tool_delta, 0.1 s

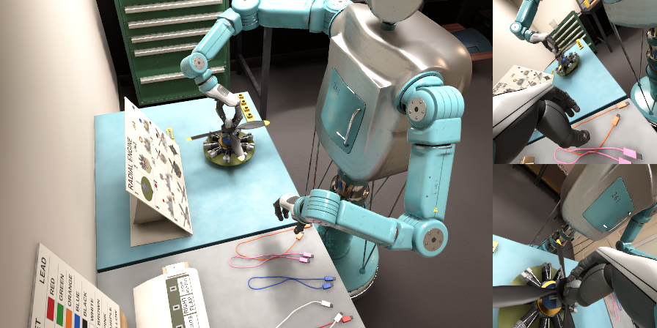R -45 816 988, 2 100 -9, 94 -5 -32, 12, tips 15 33 124, 21 56 125, 3 63 126. L 135 848 593, 0 100 0, 53 0 -85, 40, tips 15 -19 124, 21 -74 126, 4 -74 125. Base. Camera 962, 1 72 69, 100 -2 0

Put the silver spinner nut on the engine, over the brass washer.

R498502502505497561489t500512496i500497500m501489495 L500500500500500500500t500500500i500500500m500500500 B500500500
